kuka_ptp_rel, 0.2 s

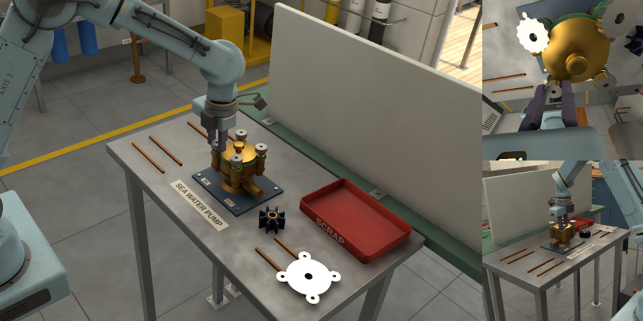R joints -2 29 -25 97 -5 68 132, 549 -137 116, 0 0 -100, 4 -100 0, 25. Torso joints 477. Base. Camera 31 -811 717, 52 61 -60, 78 -63 4

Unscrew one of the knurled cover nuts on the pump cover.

PTP_REL {A1 3.58, A2 -0.37, A3 5.79, A4 -0.83, A5 -3.41, A6 -0.01, A7 -20.43}
GRIP(15.3)
